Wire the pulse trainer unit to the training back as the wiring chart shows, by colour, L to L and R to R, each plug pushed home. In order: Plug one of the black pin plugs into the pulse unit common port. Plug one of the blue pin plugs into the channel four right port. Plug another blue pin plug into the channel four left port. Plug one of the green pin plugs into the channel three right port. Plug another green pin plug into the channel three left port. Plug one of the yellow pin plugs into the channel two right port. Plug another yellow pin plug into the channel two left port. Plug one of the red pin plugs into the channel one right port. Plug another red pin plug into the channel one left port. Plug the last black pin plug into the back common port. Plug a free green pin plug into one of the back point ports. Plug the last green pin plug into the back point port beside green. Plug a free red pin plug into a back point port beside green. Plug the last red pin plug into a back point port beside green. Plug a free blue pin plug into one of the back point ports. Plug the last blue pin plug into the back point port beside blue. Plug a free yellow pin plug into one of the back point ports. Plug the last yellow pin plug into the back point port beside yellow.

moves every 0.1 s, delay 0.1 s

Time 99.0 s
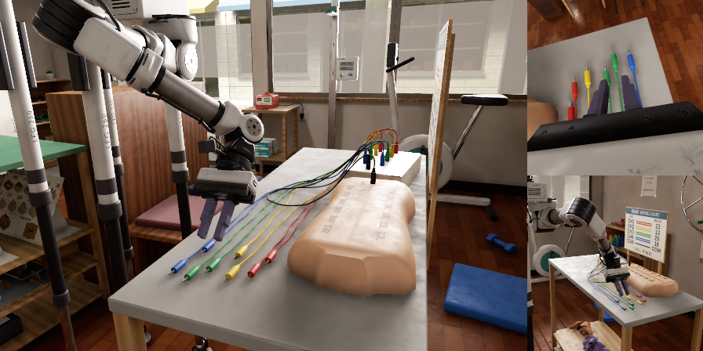C516 R476573405472568432407500538023e423480422

hold
R495502490500500500497
R491505479
R486508470
R486511468
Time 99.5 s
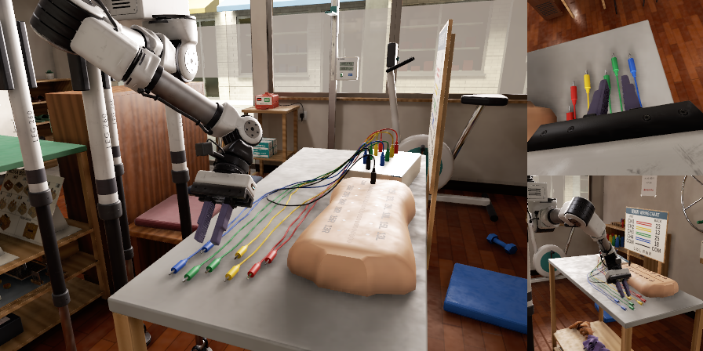C516 R473575398472568432407500538020e419480423

R489513475
R493515485
R497514494
R499511498
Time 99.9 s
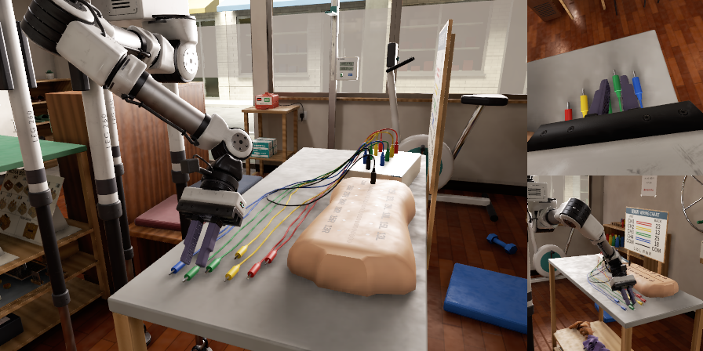C516 R469580390472568432407500538020e417483423

R501506500
hold
hold
R500501500501500500481
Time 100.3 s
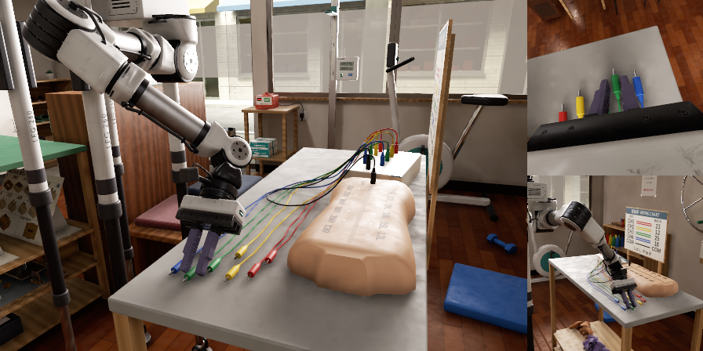C516 R469582390472568432407500538020e417484423

hold
hold
hold
hold
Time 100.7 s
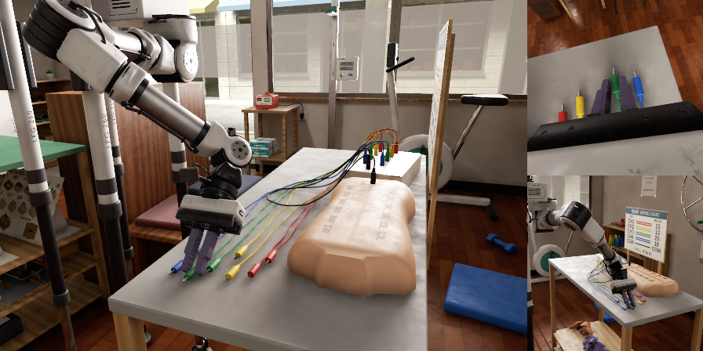C516 R469582390472568433407500538011e417484423

hold
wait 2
R503489502502501498500
R507476504504502496500e494479506
R512460508509504492500e486470512
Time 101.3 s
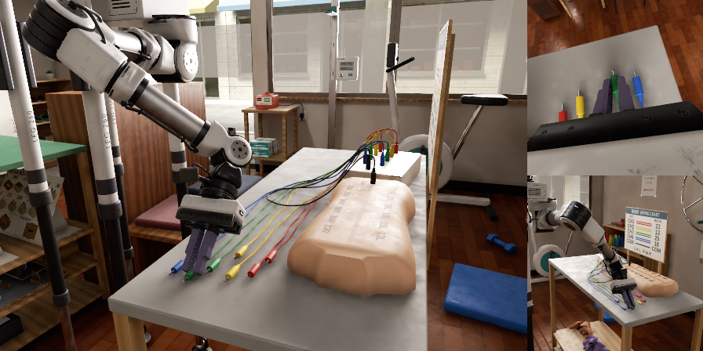C516 R470577391473571435408501539011e416480424

R518452512513505489500e474479515
R528451519517506487500e475489513
R537458527519507485500
R548472534521509483500
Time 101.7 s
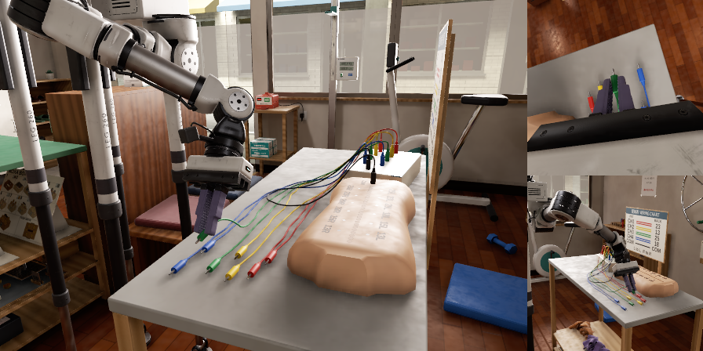C516 R479561397481585450411507545011e408474429

R554484539523509481500
R557493542524509481500
R557496542525509480500e512522490
R558498542525509480500
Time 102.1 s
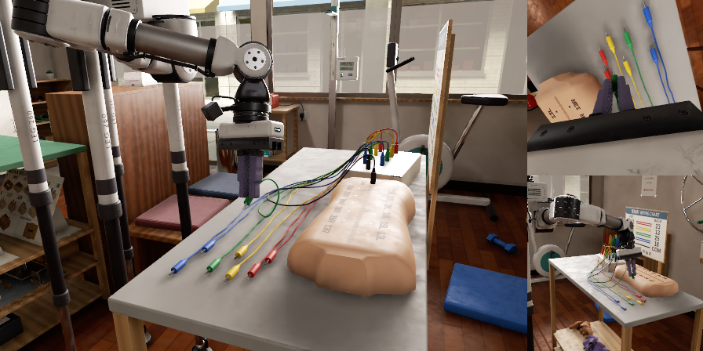C516 R500555412500598480420512559011e412481425

R557498542525510480500
R558499543525510480500
R558499543525510480500
R559499544524509480500
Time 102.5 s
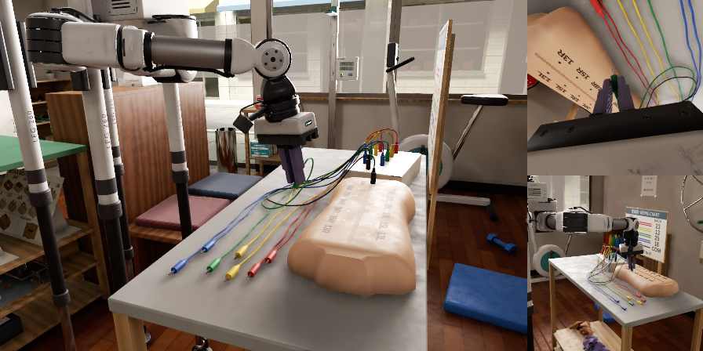C516 R523554429526596511432510573011e418495422

R558500543522508481500
R556504541520507483500
R551509537518507486500e524546501
R540512529513505490500
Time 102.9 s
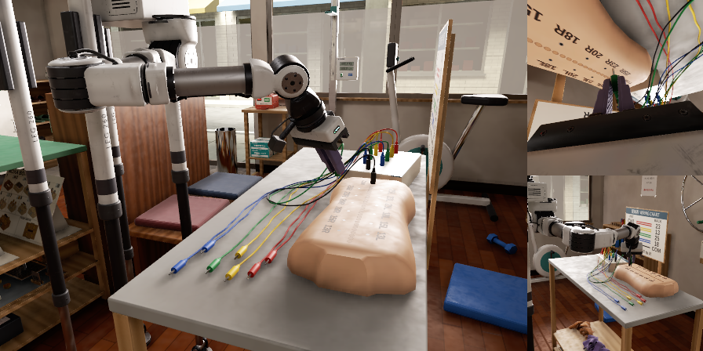C516 R547556447552578535443502582011e427513421

R527513520507503494500
R514509510
hold
hold
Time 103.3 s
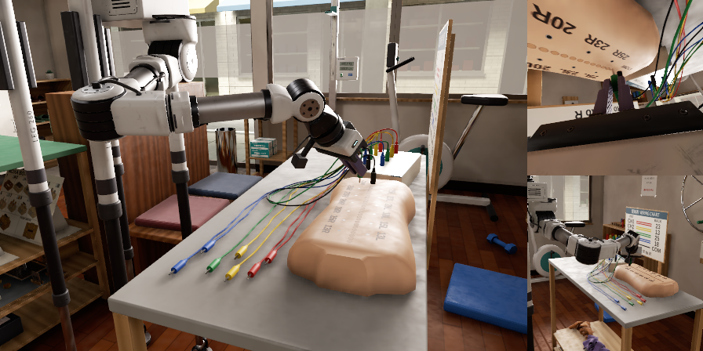C516 R555559452557573538445500584011e431519421

hold
hold
R499505500501500499500
R498509500
R498509500501500499500
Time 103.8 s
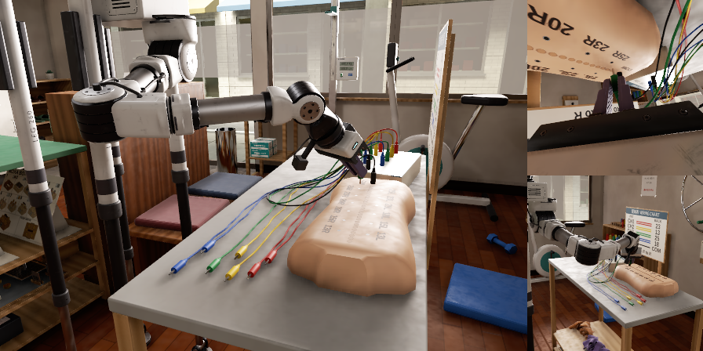C516 R554561452558572538445499584011e431520422

R500506500
R500504500
R500505500
R500508500
